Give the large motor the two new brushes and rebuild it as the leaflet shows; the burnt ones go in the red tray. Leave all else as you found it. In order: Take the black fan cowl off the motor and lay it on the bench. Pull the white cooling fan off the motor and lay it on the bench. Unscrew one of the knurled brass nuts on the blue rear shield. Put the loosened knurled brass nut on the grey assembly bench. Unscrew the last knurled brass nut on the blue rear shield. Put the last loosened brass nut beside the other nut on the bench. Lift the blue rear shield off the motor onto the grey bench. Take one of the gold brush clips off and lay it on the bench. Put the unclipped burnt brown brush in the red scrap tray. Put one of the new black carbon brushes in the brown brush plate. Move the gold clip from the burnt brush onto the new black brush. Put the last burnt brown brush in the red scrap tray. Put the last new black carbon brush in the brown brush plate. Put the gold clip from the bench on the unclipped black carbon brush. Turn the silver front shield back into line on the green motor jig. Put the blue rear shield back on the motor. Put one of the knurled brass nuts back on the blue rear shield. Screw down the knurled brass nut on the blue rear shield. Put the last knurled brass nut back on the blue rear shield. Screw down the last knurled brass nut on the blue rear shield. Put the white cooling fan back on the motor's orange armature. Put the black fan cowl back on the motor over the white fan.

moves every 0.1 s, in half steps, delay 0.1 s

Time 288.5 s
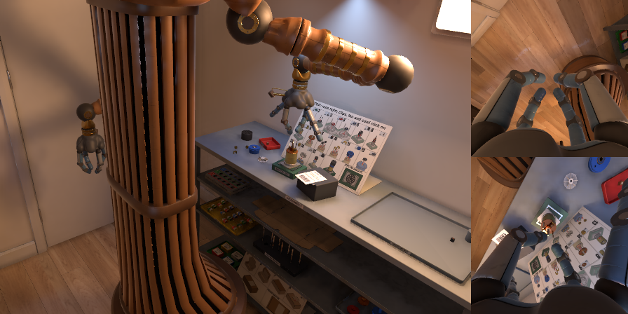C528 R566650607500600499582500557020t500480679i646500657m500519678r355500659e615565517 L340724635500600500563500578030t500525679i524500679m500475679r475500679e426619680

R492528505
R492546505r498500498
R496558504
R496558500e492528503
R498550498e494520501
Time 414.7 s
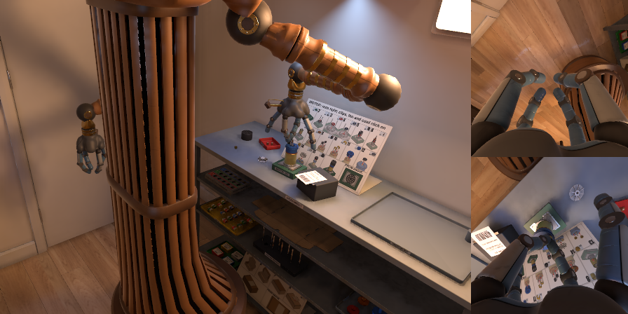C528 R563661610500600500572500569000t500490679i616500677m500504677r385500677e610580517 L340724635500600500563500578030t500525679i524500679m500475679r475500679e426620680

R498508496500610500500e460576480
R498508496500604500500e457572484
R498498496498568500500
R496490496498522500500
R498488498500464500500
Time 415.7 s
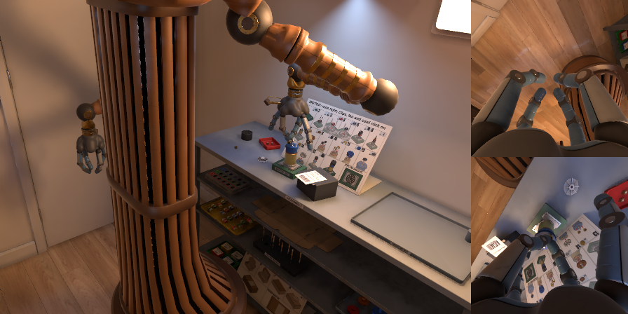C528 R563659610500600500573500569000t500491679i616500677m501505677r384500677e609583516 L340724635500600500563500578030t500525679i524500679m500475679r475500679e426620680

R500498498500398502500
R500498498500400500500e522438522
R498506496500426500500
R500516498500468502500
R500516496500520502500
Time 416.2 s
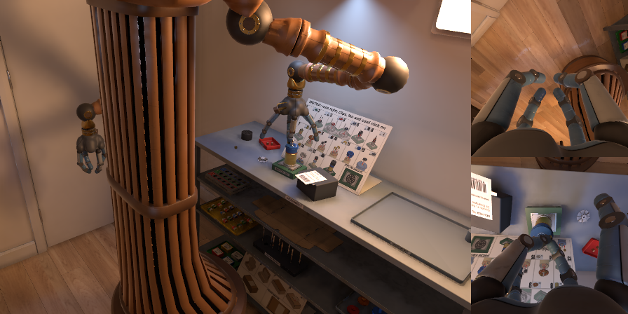C528 R563660610500600500499500600000t500491679i616500677m501505677r385500677e615568522 L340724635500600500563500578030t500525679i524500679m500475679r475500679e426620680

R501508494500570500500
R500508496500598500500e478562478
R500508496500604500500e476564478
R501508494500606500500e470568477
R499508494500608500500e466572479
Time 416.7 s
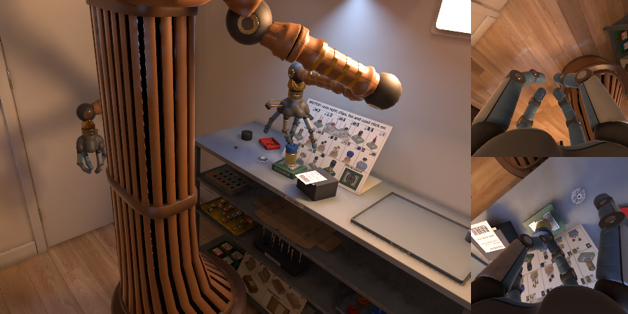C528 R563661610500600500565500576000t500490679i616500677m501504677r384500677e611579518 L340724635500600500563500578030t500525679i524500679m500475679r475500679e426620680

R498508496498608500500e462574481
R498508496498608500500e455576484
R498504496500588500500e461560487
R498494496500546500500
R498488496
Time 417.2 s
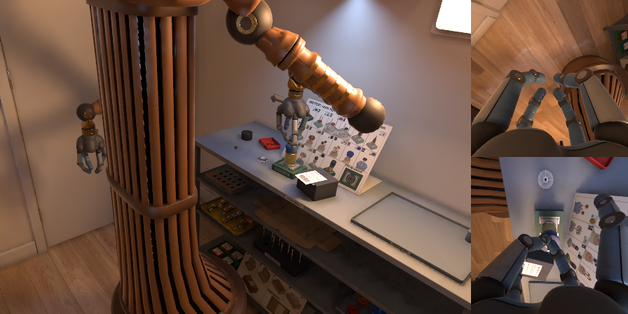C528 R563660610500600500600501497000t500491679i616500677m501505677r385500677e601597513 L340724635500600500563500578030t500525679i524500679m500475679r475500679e426619680

hold
R498496496
hold
hold
R500498498500456500500
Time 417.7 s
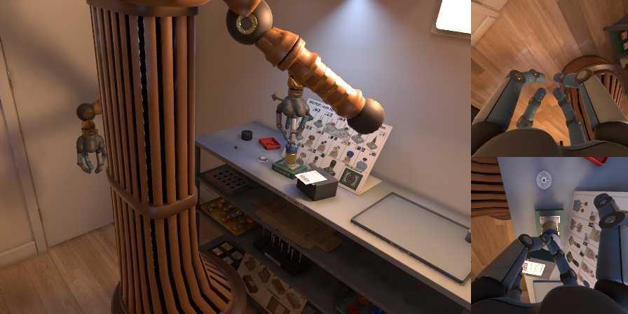C528 R563659610500600500600500495000t500491679i616500677m501505677r385500677e600597513 L340724635500600500563500578030t500525679i524500679m500475679r475500679e426620680

R500498498500410500500e539440515
R500500498500396500500
R500500498500398500500e536432519
R500498498500398500500
R500498498500398502500e528434520
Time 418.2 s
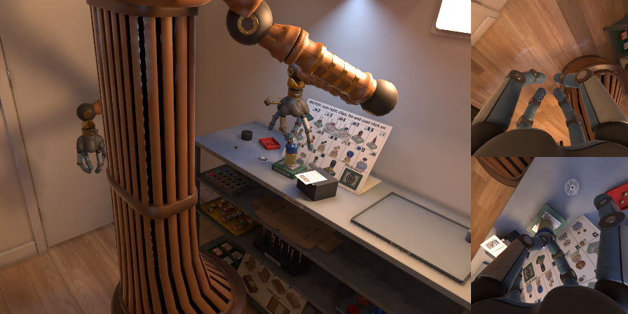C528 R563659610500600500571500570000t500491679i616500677m501505677r384500677e608584516 L340724635500600500563500578030t500525679i524500679m500475679r475500679e426620680

R500498496500400502500
R500498498500400502500
R498506498500430502500e513462515
R500516498
R498516496500526500500
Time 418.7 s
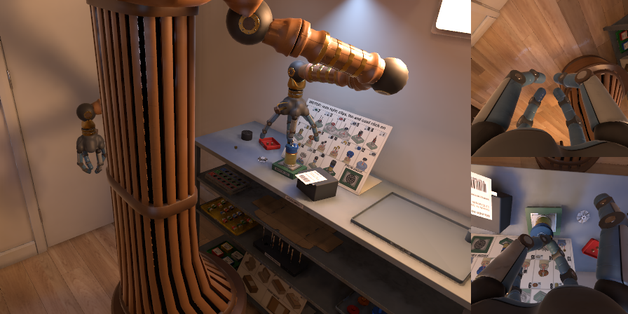C528 R563660610500600500499500600000t500491679i616500677m501505677r384500677e614568522 L340724635500600500563500578030t500525679i524500679m500475679r475500679e426620680

R501508494500572500500
R501508494500598500500e478564476
R500508496500604500500e474566478
R498508496500606500500e468570479
R498508496500608500500e464574479
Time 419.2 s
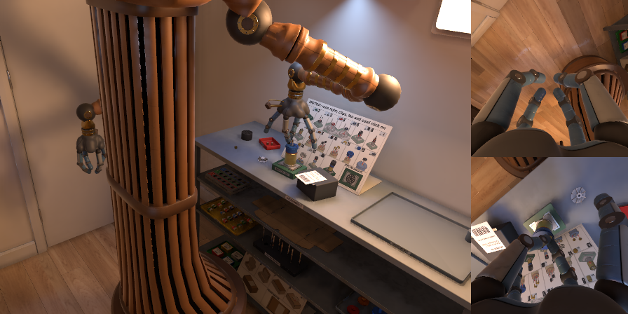C528 R563661610500600500566500575000t500490679i616500677m501504677r385500677e610580517 L340724635500600500563500578030t500525679i524500679m500475679r475500679e426620680

R498508496500608500500e460576480
R498508496500610500500e455574484
R498502496498586500500
R496492496498540500500
R498488496500486500500
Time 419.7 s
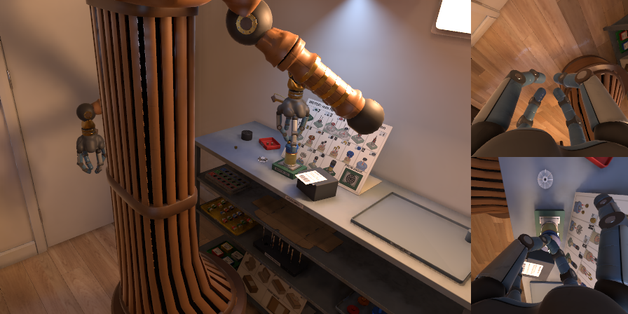C528 R563660610500600500600500496000t500491679i616500677m501505677r385500677e600598513 L340724635500600500563500578030t500525679i524500679m500475679r475500679e426620680

R500490496500434500500
R500496498500404500500e541434516
R500498498502398500500
R500498496500398500500e535432517
R500498498500398500500
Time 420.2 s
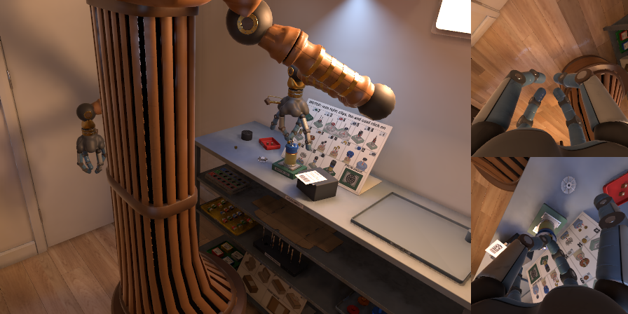C528 R563659610500600500578500563000t500491679i616500677m501505677r385500677e607586515 L340724635500600500563500578030t500525679i524500679m500475679r475500679e426620680

R500498498500398502500e528434522
R500500498500400502500
R500502498500412500500
R500512496500450500500
R500516498500498502500
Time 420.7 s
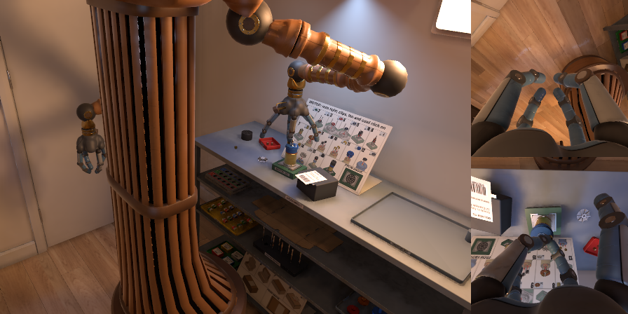C528 R563660610500600500500500600000t500491679i616500677m501505677r384500677e614570521 L340724635500600500563500578030t500525679i524500679m500475679r475500679e426620680

R498510498500552502500e489534489
R498508496500588500500e482552480
R498508496500602500500e474566476
R498508496500606500500e470570475
R498508496500608500500e466572479
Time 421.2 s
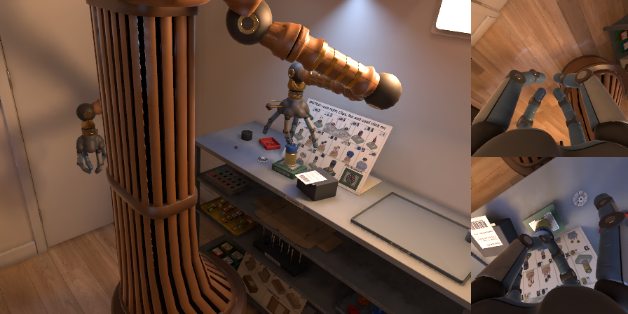C528 R563661610500600500559500581000t500490679i616500677m500504677r384500677e611579518 L340724635500600500563500578030t500525679i524500679m500475679r475500679e426619680

R498508496500608500500e460576480
R498508496500608500500t500508496m499494497e455576482
R498506496500602500500t500507497i505500497m500496498r495500498e455570486
R498498496500564500500i508500496r491500496
R498488496500516500500i509500495r491500495
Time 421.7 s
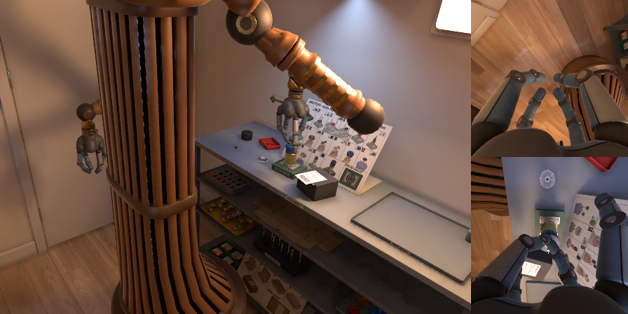C528 R563661610500600501600500499000t500490680i618500676m501505677r382500676e600597512 L340724635500600500563500578030t500525679i524500679m500475679r475500679e426620680

R500488498500460500500t500507496i507500496m499494497r493500496
R500494498500414498500t500508495i502500499m499492495r498500499e539440517
R500498498500396500500t500509495i498500501m499491495r502500501
R498498498500394500500t500509495i495500503m500490494r506500503e538428521
R500498498500396500500i494500503m500490494r507500503
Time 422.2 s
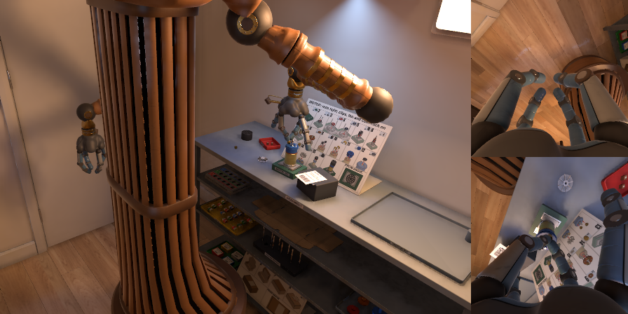C528 R563659610500600500583500556000t500491679i624500673m500506678r376500673e606589515 L340724635500600500563500578030t500525679i524500679m500475679r475500679e426620680

R500498496500398502500i494500503r506500503
R500498496500398502500i495500502r504500502e524438520
R500500498500402500500r503500502
R500506498500434500500i498500501
R498516498
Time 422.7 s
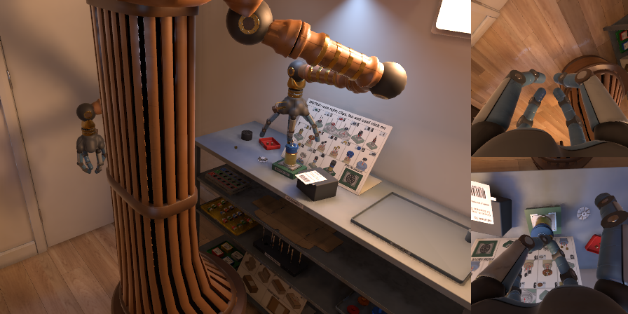C528 R563659610500600500503500600000t500491679i617500676m501506678r383500676e613571521 L340724635500600500563500578030t500525679i524500679m500475679r475500679e426620680

R498514496500532502500e493524493
R499508494500578500500r501500500e483548483
R498508496500598500500e476566476
R498508496500604500500i499500500e470570475
R498508496500606500500e466572479
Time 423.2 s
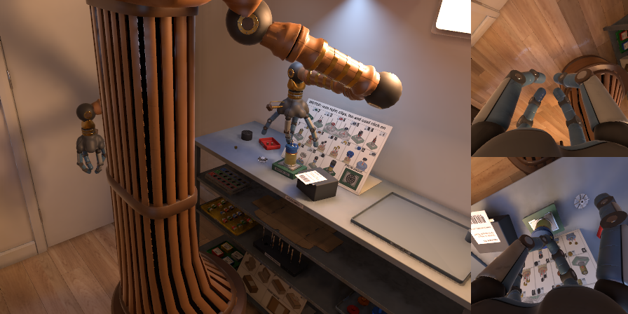C528 R563661610500600500552500585000t500491679i616500677m501505677r385500677e611578518 L340724635500600500563500578030t500525679i524500679m500475679r475500679e426620680

R498508496500608500500e462574479
R498508496500610500500e457576482
R498508496500608500500e453576484
R498502496500580500500e463554491
R498492496500538500500t500508495i501500500m499492496
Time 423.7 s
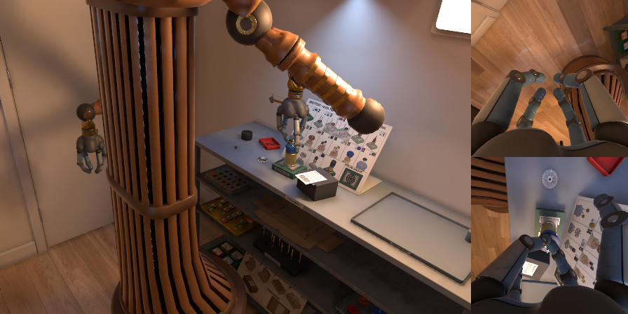C528 R563661610500600501600500504000t500491679i615500677m501505677r385500677e601597512 L340724635500600500563500578030t500525679i524500679m500475679r475500679e426620680

R498488496t500506496i505500498m499494497r495500498
Rt500507496i507500497m499493496r493500497
Rt500508495i505500498m500491495r495500498
Rt500509495i501500500m500490494r499500500
Rt500510495i497500501r503500501
R500498498500472500500i496500502r504500502
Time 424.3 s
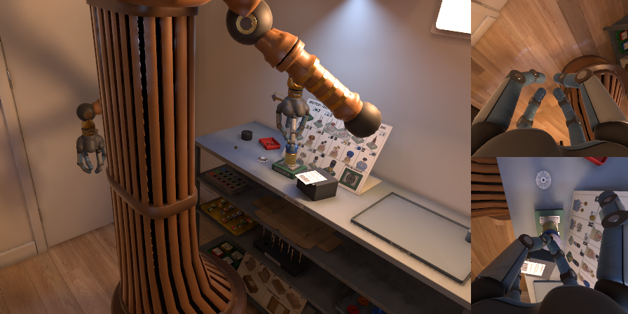C528 R563659610500600500600500495000t500491679i622500674m501505677r379500675e598600512 L340724635500600500563500578030t500525679i524500679m500475679r475500679e426620680

R500498498500428500500i496500502r504500501e535448513
R500500498500400500500r502500501
R500500498500392502500i498500501
R500498496500394502500r501500500e534432521
R500498496500398500500
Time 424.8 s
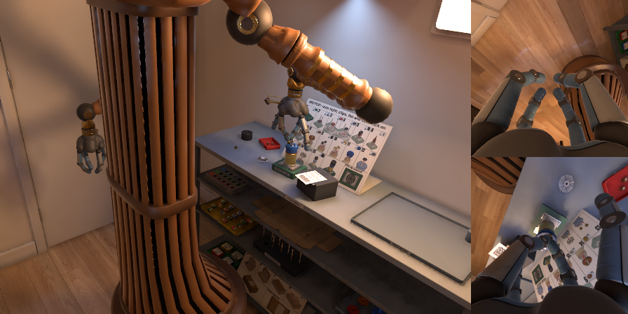C528 R563659610500600500581500558000t500491679i617500677m501505678r383500677e606588515 L340724635500600500563500578030t500525679i524500679m500475679r475500679e426620680

R498498498500398500500r501500500e528436522
R500498498500398502500
R500502498500420502500i499500500
R500514496500460500500e505484508
R500516498500510500500e496512500
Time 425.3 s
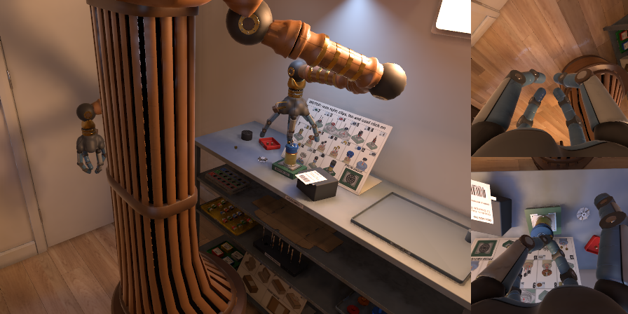C528 R563660610500600500503500600000t500491679i616500677m501505678r385500677e613571520 L340724635500600500563500578030t500525679i524500679m500475679r475500679e426620680

R500510496500560500500e487538487
R500508496500592500500e478560478
R500508496500604500500e472570476
R500508496500606500500e466572477
R498508496500608500500e462574479
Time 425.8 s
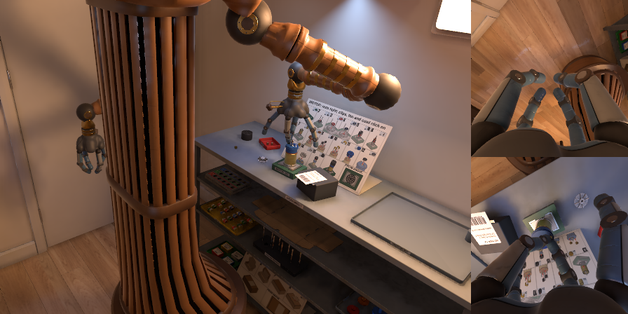C528 R563661610500600500554500584000t500491680i615500677m501505677r385500677e610581517 L340724635500600500563500578030t500525679i524500679m500475679r475500679e426620680

R498508496500608500500e458574480
R498508496500608500500e453576484
R498506496500596500500e457566488
R498496496500556500500
R498488496500504500500
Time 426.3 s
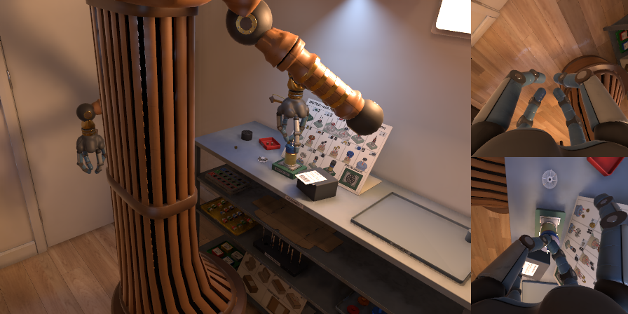C528 R563661610500600501600500503000t500491680i615500677m501505677r385500677e599600512 L340724635500600500563500578030t500525679i524500679m500475679r475500679e426620680

R500490498500448500500
R500494498500410500500e541436516
R500498496500396500500
R500498498500394500500e540428520
R498498498500396500500
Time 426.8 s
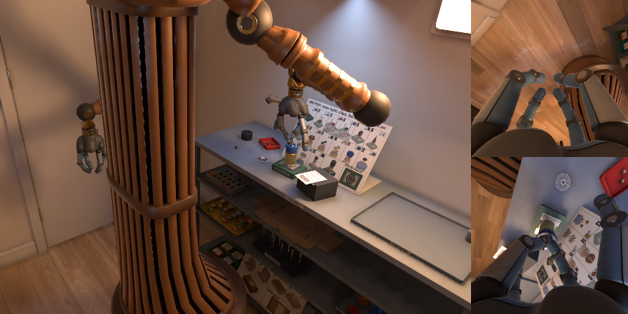C528 R563659610500600500586500551000t500491679i615500677m501506677r385500677e605590514 L340724635500600500563500578030t500525679i524500679m500475679r475500679e426620680

R500498498500398500500
R500498496500398502500e526436520
R500500496500406502500
R500508498500442500500
R500518498500488500500
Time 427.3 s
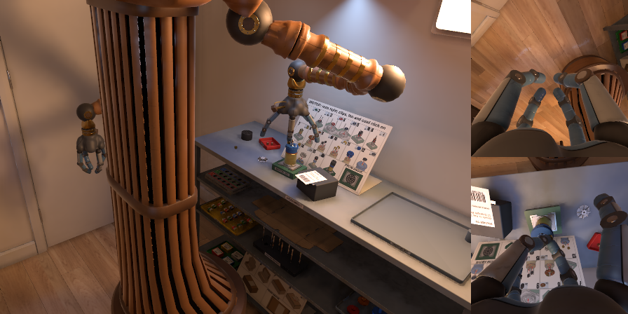C528 R563659610500600500507500600000t500491679i615500677m501506677r385500677e613572520 L340724635500600500563500578030t500525679i524500679m500475679r475500679e426620680

R500512498500542500500
R500508496500584500500e482552478
R500508496500602500500e474564476
R498508496500604500500e468570475
R498508496500606500500e464572477
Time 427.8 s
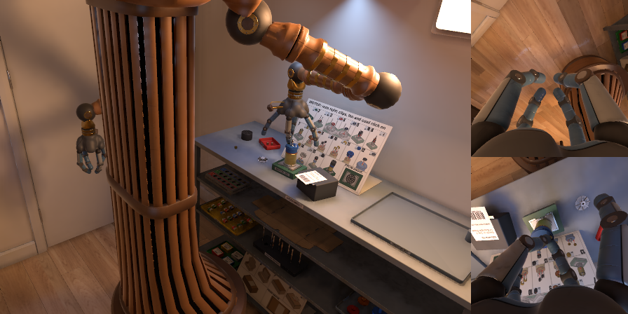C528 R563661610500600500547500588000t500491680i615500677m501505677r385500677e610580517 L340724635500600500563500578030t500525679i524500679m500475679r475500679e426620680

R498508496500608500500e460574480
R498508496500610500500e455576482
R498508496500606500500e451574486
R498500496500572500500e466548493
R498490496
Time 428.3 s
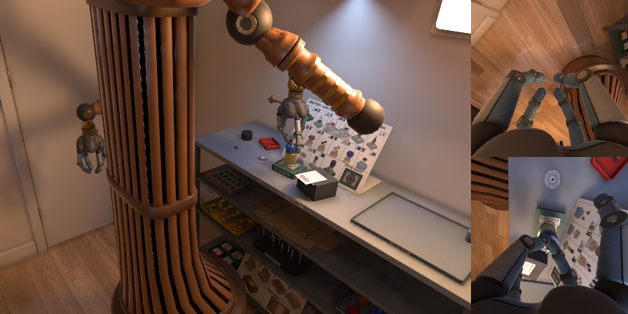C528 R563661610500600500600500508000t500491680i615500677m501505677r385500677e599599512 L340724635500600500563500578030t500525679i524500679m500475679r475500679e426620680

R498488498500470500500m499490494
R500492498500420500500
R500498498500398498500e545428516
R500498496500394500500
R500498496500394502500e538428519
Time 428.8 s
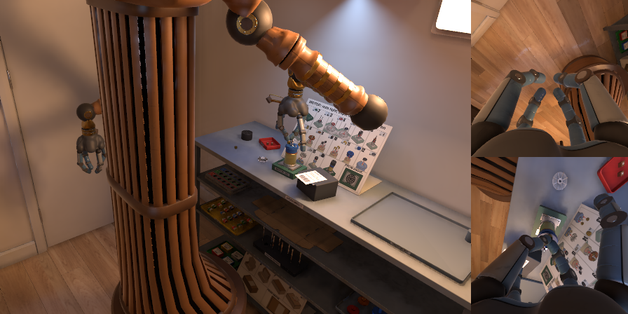C528 R563659610500600500590500544000t500491680i615500677m501505677r385500677e604592514 L340724635500600500563500578030t500525679i524500679m500475679r475500679e426620680

R500498496500398502500
R500498498500398500500
R500498498500400500500e524438522
R498506498500426502500
R498516498500468502500
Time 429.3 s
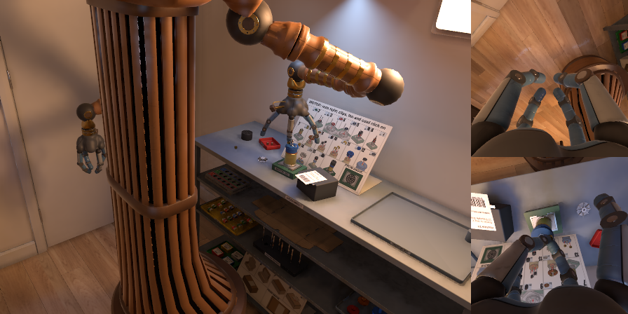C528 R563659610501600500513500599000t500491680i615500677m501505677r385500677e613574520 L340724635500600500563500578030t500525679i524500679m500475679r475500679e426620680

R500516498500520500500
R500508496500570500500e483546483
R500508496500598500500e476562476
R500508496500604500500e470570475
R498508496500606500500e466572477
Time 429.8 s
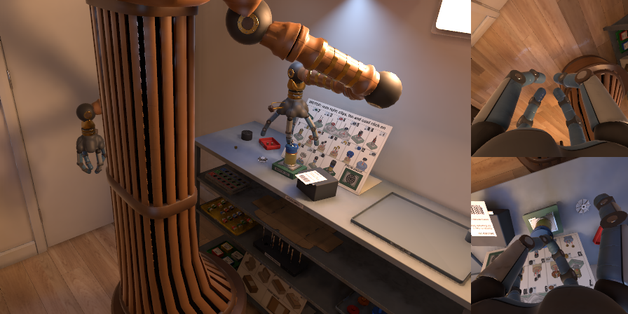C528 R563661610500600500540500592000t500491680i615500677m501505677r385500677e610580518 L340724635500600500563500578030t500525679i524500679m500475679r475500679e426619680

R498508496500608500500e460574478
R498508496500608500500e455576482
R498508496500610500500e451576484
R498504496500590500500e461556491
R498494496500546500500e488516501
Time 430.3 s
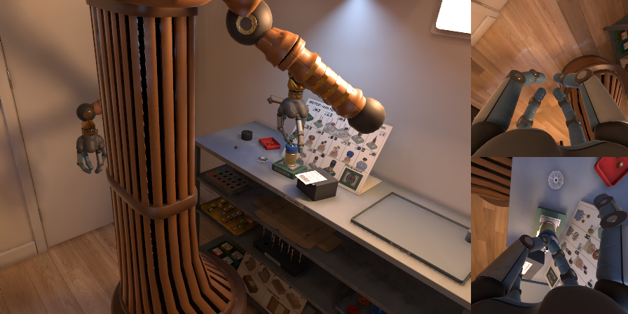C528 R563661610500600501599500515000t500491680i615500677m501505677r385500677e599599512 L340724635500600500563500578030t500525679i524500679m500475679r475500679e426620680

R498488496
hold
Re506490504
R500498496
hold
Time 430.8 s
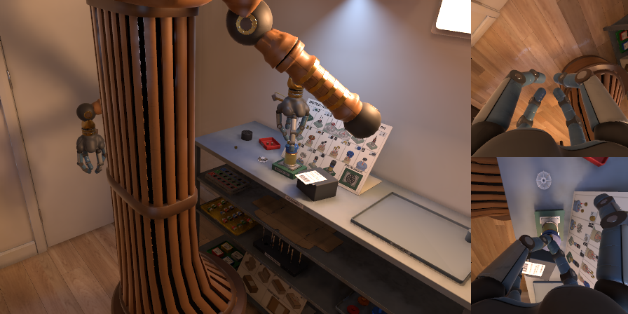C528 R563659610500600500600500495000t500491680i615500677m501505677r385500677e599600512 L340724635500600500563500578030t500525679i524500679m500475679r475500679e426620680

R500498498500480500500
R500498498500438500500
R500500498500404500500e541436516
R500500498500394500500
R500498498500394500500e536430519
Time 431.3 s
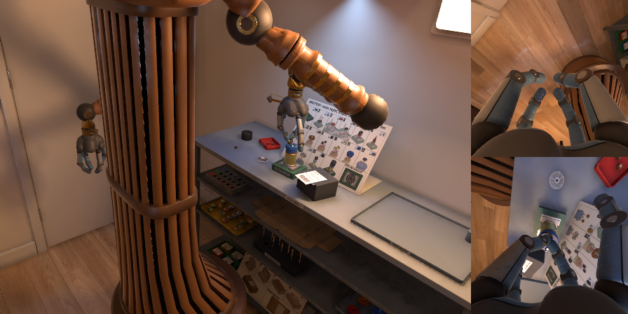C528 R563659610500600500593500536000t500491680i615500677m501505677r385500677e604592514 L340724635500600500563500578030t500525679i524500679m500475679r475500679e426620680

R500498496500396500500
R498498496500398502500e528436520
R500498498500400502500
R500500498500412500500
R500512496500450500500
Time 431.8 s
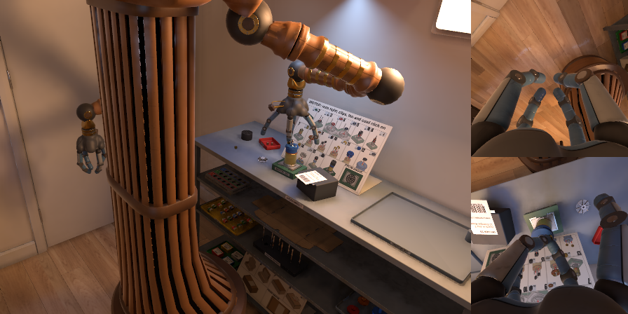C528 R563659610500600500520500598000t500491680i615500677m501505677r385500677e613574520 L340724635500600500563500578030t500525679i524500679m500475679r475500679e426620680

R500518498500498502500e498506500
R500510498500552502500e489532489
R498508496500588500500e480556480
R498508496500602500500e472568476
R498508496500606500500m499491495e468572477
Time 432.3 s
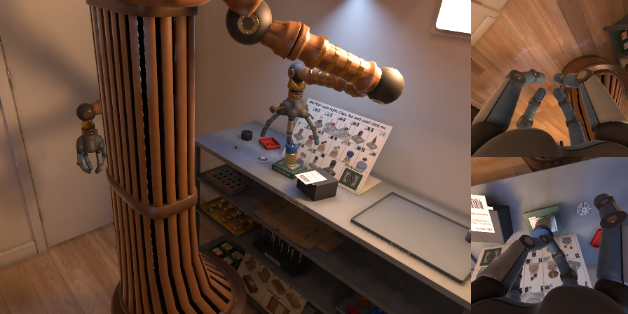C528 R563661610500600500533500595000t500491680i615500677m501505677r385500677e611577519 L340724635500600500563500578030t500525679i524500679m500475679r475500679e426620680

R498508496500608500500t500507496i504500498m499494497r496500499e464574479
R498508496500608500500i506500497m499493497r494500498e460574480
R500508496500608500500t500508495i505500498m499492496e453576482
R499506494498602500500t500510494i501500500m499491495r499500500e453572486
R499498494498564500500i498500501m498491495r502500501
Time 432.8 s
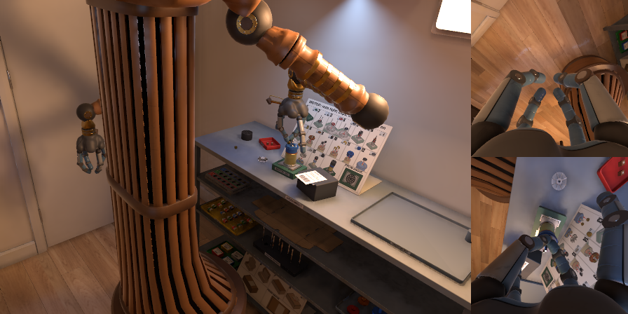C528 R563661610499600501597500523000t500490680i620500675m502504677r380500675e602596513 L340724635500600500563500578030t500525679i524500679m500475679r475500679e426620680

R498490496500516498500i496500502r503500501
R500488496500460498500
R500492496500416500500i497500501r503500501e541438514
R500498498500396500500e545426516
R500498498500392500500
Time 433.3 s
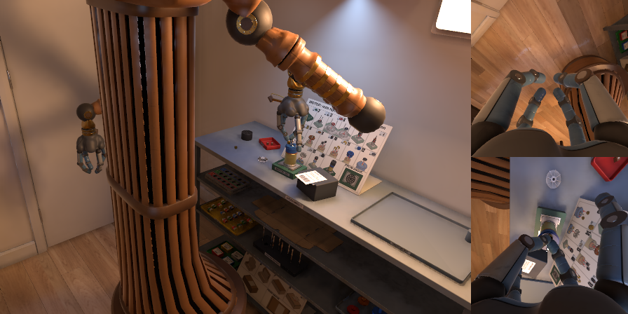C528 R563659610500600500596500528000t500491679i617500677m501505677r383500676e603594513 L340724635500600500563500578030t500525679i524500679m500475679r475500679e426620680

R498498498500396502500e535434519
R498498498500398502500
R500498498500398502500e526438522
R500500496500402502500
R500508498500434500500
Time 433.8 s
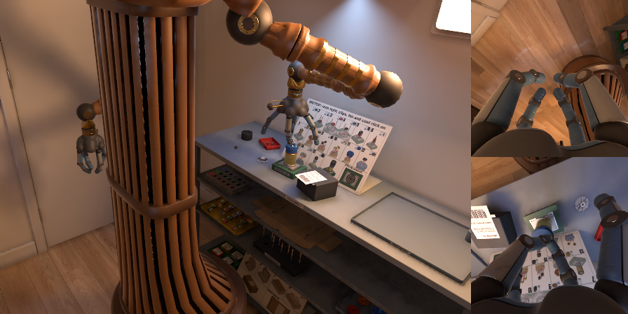C528 R563659610500600500528500596000t500491679i615500677m501505677r384500677e612576519 L340724635500600500563500578030t500525679i524500679m500475679r475500679e426620680

R500516496500478500500
R500514498502532500500e493522491
R500508496500576500500e483546483
R500508496500598502500e474566478
R500508496500606500500e470570475
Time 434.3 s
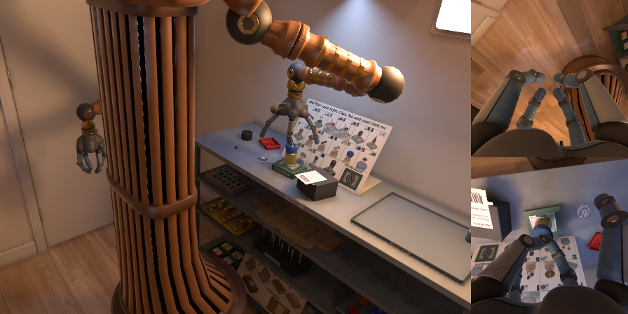C528 R563661610500600500525500597000t500490680i615500677m501504677r384500677e612576519 L340724635500600500563500578030t500525679i524500679m500475679r475500679e426620680

R501508494500608500500e464572479
R501508494500608500500e460574478
R498508496500608500500e455576482
R498508496498608500500e451576486
R499502494498582500500e460554493
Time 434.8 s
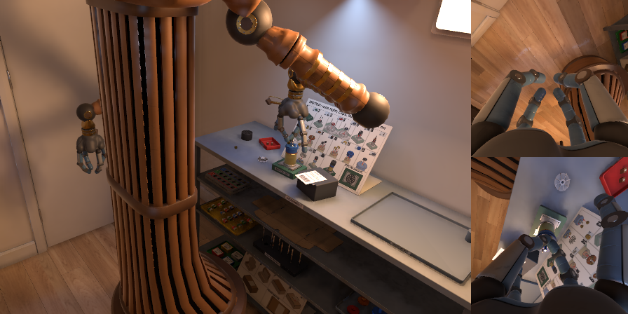C528 R563661610500600501595500531000t500490680i615500677m502504677r384500677e602595513 L340724635500600500563500578030t500525679i524500679m500475679r475500679e426620680

R499492494
R498488496500480498500
R500490498500430500500
R500496498500402500500e545432514
R500500496500394500500
